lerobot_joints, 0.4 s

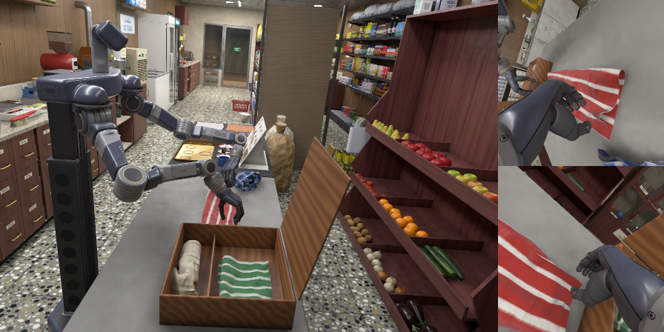R joints 42 61 -89 82 38 -61 43, 582 -173 84, -5 -1 -100, 100 6 -5, 30, tips 15 24 124, 21 69 125, 4 70 125, -12 70 122, -28 71 109. L joints 27 63 -57 30 87 -95 -138, 573 217 63, 24 -19 -95, 63 78 0, 31, tips 15 -24 124, 21 -69 126, 4 -69 125, -12 -70 122, -28 -72 109. Torso joints 630. Base. Camera 584 -1406 745, 4 94 -33, 100 -2 8
{"right_j1.pos": 42.5, "right_j2.pos": 60.7, "right_j3.pos": -88.9, "right_j4.pos": 82.5, "right_j5.pos": 37.9, "right_j6.pos": -60.8, "right_j7.pos": 43.5, "right_grip.pos": 32, "right_thumb_x.pos": 14.9, "right_thumb_y.pos": 24.0, "right_thumb_z.pos": 124.2, "right_index_x.pos": 20.8, "right_index_y.pos": 69.3, "right_index_z.pos": 125.2, "right_middle_x.pos": 3.8, "right_middle_y.pos": 69.6, "right_middle_z.pos": 125.5, "right_ring_x.pos": -12.4, "right_ring_y.pos": 70.2, "right_ring_z.pos": 122.0, "right_little_x.pos": -27.7, "right_little_y.pos": 71.4, "right_little_z.pos": 108.8, "left_j1.pos": 27.0, "left_j2.pos": 62.5, "left_j3.pos": -57.5, "left_j4.pos": 30.3, "left_j5.pos": 87.4, "left_j6.pos": -94.6, "left_j7.pos": -138.3, "left_grip.pos": 32, "left_thumb_x.pos": 14.6, "left_thumb_y.pos": -23.7, "left_thumb_z.pos": 124.1, "left_index_x.pos": 21.3, "left_index_y.pos": -69.3, "left_index_z.pos": 125.6, "left_middle_x.pos": 3.7, "left_middle_y.pos": -69.5, "left_middle_z.pos": 125.4, "left_ring_x.pos": -12.4, "left_ring_y.pos": -70.1, "left_ring_z.pos": 121.8, "left_little_x.pos": -27.7, "left_little_y.pos": -71.7, "left_little_z.pos": 109.2, "t1.pos": 629.5, "forward.pos": 0.0, "left.pos": 0.0, "turn_left.pos": 0.0}

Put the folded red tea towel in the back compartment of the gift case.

{"right_j1.pos": 44.1, "right_j2.pos": 62.8, "right_j3.pos": -88.8, "right_j4.pos": 85.7, "right_j5.pos": 44.6, "right_j6.pos": -58.3, "right_j7.pos": 32.8, "right_grip.pos": 32, "right_thumb_x.pos": 14.8, "right_thumb_y.pos": 23.0, "right_thumb_z.pos": 124.4, "right_index_x.pos": 20.8, "right_index_y.pos": 69.6, "right_index_z.pos": 125.2, "right_middle_x.pos": 4.5, "right_middle_y.pos": 69.8, "right_middle_z.pos": 125.8, "right_ring_x.pos": -12.3, "right_ring_y.pos": 70.3, "right_ring_z.pos": 122.0, "right_little_x.pos": -27.7, "right_little_y.pos": 71.4, "right_little_z.pos": 108.8, "left_j1.pos": 29.8, "left_j2.pos": 63.5, "left_j3.pos": -58.8, "left_j4.pos": 35.1, "left_j5.pos": 89.7, "left_j6.pos": -95.1, "left_j7.pos": -132.6, "left_grip.pos": 32, "left_thumb_x.pos": 14.6, "left_thumb_y.pos": -23.8, "left_thumb_z.pos": 124.1, "left_index_x.pos": 21.3, "left_index_y.pos": -70.1, "left_index_z.pos": 125.5, "left_middle_x.pos": 3.8, "left_middle_y.pos": -69.8, "left_middle_z.pos": 125.5, "left_ring_x.pos": -12.2, "left_ring_y.pos": -69.4, "left_ring_z.pos": 121.7, "left_little_x.pos": -28.1, "left_little_y.pos": -70.8, "left_little_z.pos": 109.5, "t1.pos": 630.4, "forward.pos": 0.0, "left.pos": 0.0, "turn_left.pos": 0.0}
